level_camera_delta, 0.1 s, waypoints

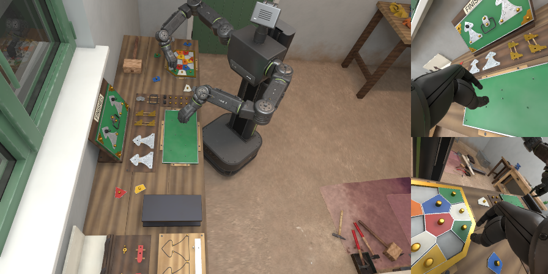R -76 1191 1377, 1 100 0, 64 0 -77, 10, tips 13 24 104, 12 56 106, 5 36 62, -8 34 54, -18 33 49. L 16 1110 880, 0 100 0, 85 0 53, 10, tips 13 -24 105, 13 -56 105, 5 -36 62, -8 -34 56, -18 -33 50. Base. Camera 1251, 9 81 57, 99 -11 0

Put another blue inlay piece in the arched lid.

R422502446500504501501t500501500i500500500m500500500r500500500l500500500 L500500500500498500501t500500500i500499500m500500500r500500500l500500500 B500500500
